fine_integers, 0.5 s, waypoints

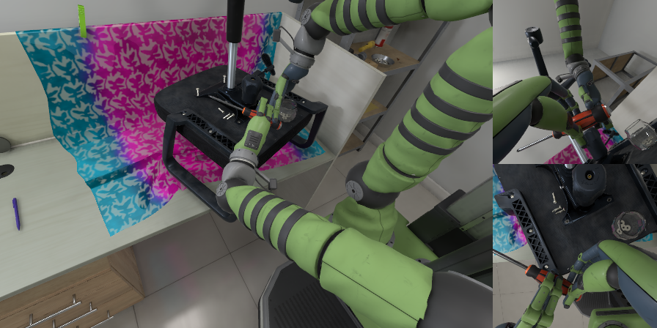R 180 -512 387, 58 55 -60, -28 -56 -78, 25, tips 15 23 147, 24 62 144, 7 63 144. L 216 -534 384, -55 -78 -31, 33 14 -93, 28, tips 14 -17 148, 23 -61 144, 6 -60 144. Camera 537 -124 785, -39 -52 -76, -87 49 11
18029,-51162,38705,-21802,6622,-5546,2497,1465,2266,14666,2363,6201,14426,658,6326,14431,21617,-53401,38396,-9244,-21753,16755,2809,1380,-1731,14821,2266,-6077,14386,625,-6004,14387

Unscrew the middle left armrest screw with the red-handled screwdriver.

17974,-51050,38569,-21783,6619,-5538,3169,1452,1889,14653,2386,6461,14418,668,6732,14434,21582,-53377,38475,-9210,-21718,16781,1271,1759,-4686,14680,2018,-3861,13404,530,-4796,13809
